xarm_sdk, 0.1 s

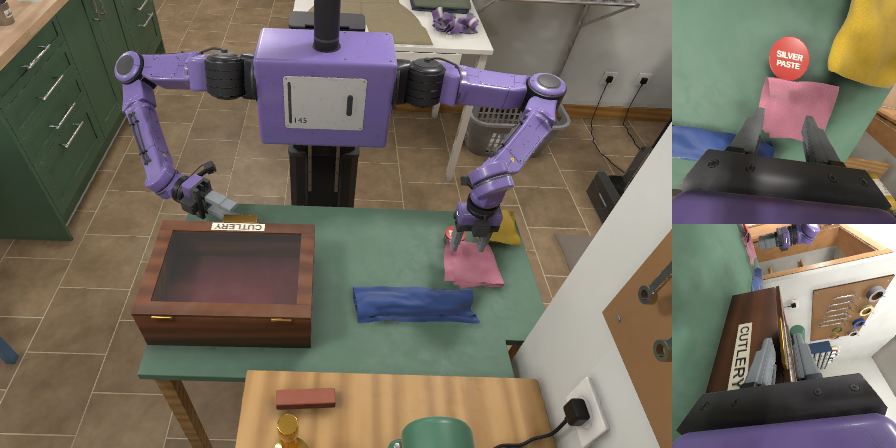R 356 -213 124, 49 87 0, 0 0 100, 27. L 392 356 72, 0 0 -100, -1 100 0, 53. Base. Camera 1131 8 931, -68 2 -73, -1 100 4
right.set_servo_cartesian([355.9, -213.1, 123.9, 89.7, -0.1, 150.6])
right.set_gripper_position(244)
left.set_servo_cartesian([391.8, 356.2, 72.0, 179.8, 0.1, -179.6])
left.set_gripper_position(483)
base.move(0.0, 0.0, 0.0)

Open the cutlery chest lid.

right.set_servo_cartesian([359.0, -206.7, 123.9, 89.8, -0.1, 150.5])
right.set_gripper_position(230)
left.set_servo_cartesian([391.9, 356.3, 71.9, 179.8, 0.0, -179.6])
